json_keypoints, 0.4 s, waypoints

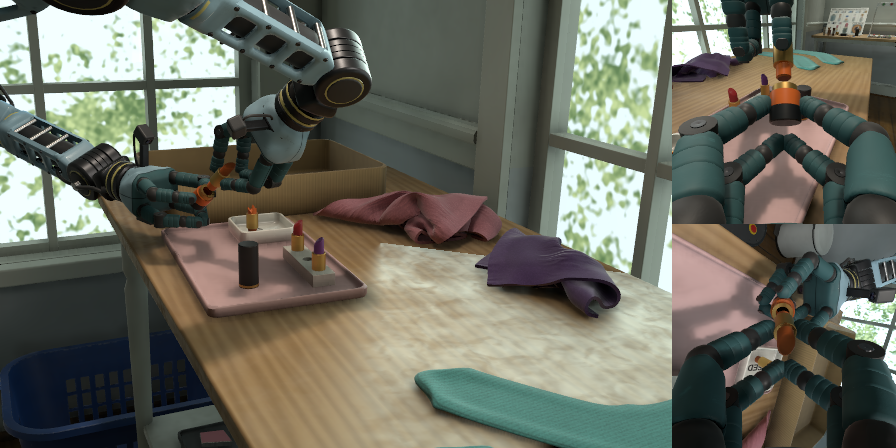R 451 -335 889, -17 73 -66, -7 66 75, 10, tips 19 -12 129, 19 14 130, -19 5 127, -19 -5 127. L 422 -290 837, 19 -98 -7, -98 -19 0, 18, tips 18 18 130, 19 -16 130, -19 -5 130, -19 5 130. Camera -101 -1163 1126, 63 72 -29, 75 -66 2
{"right": {"points": [470.7, -422.0, 969.1, 451.6, -344.6, 878.2, 449.4, -324.6, 900.7], "thumb": [18.6, -12.5, 129.3], "index": [18.6, 13.9, 130.4], "middle": [-18.6, 4.8, 127.0], "ring": [-18.6, -4.7, 127.0]}, "left": {"points": [399.3, -172.6, 844.8, 403.1, -293.8, 836.7, 440.6, -286.6, 836.7], "thumb": [18.1, 18.1, 130.4], "index": [18.6, -16.3, 130.4], "middle": [-18.6, -5.1, 130.1], "ring": [-18.6, 5.3, 129.9]}}

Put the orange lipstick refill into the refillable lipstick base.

{"right": {"points": [469.0, -425.9, 960.7, 450.2, -340.7, 877.8, 448.8, -328.2, 893.4], "thumb": [18.6, 14.0, 113.3], "index": [18.6, -26.1, 100.4], "middle": [-18.6, -24.8, 103.7], "ring": [-18.6, 25.1, 103.7]}, "left": {"points": [398.8, -172.7, 846.0, 409.9, -292.5, 837.3, 432.8, -288.1, 837.2], "thumb": [19.0, 4.9, 125.8], "index": [17.6, 3.8, 121.4], "middle": [-18.6, 13.1, 120.0], "ring": [-18.6, -13.2, 119.8]}}
